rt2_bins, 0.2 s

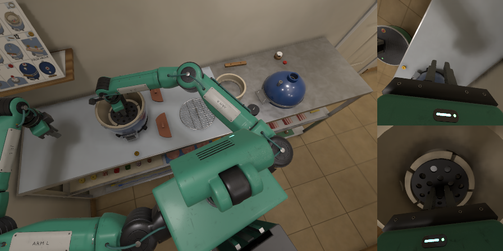R 639 178 117, 0 -1 -100, 100 -1 0, 21. L 586 450 250, -1 0 -100, 97 23 0, 19. Base. Camera 63 87 940, 37 -19 -91, -48 -87 -1

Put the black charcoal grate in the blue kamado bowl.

0 127 128 118 128 128 128 255 128 128 128 128 128 128 210 128 128 128
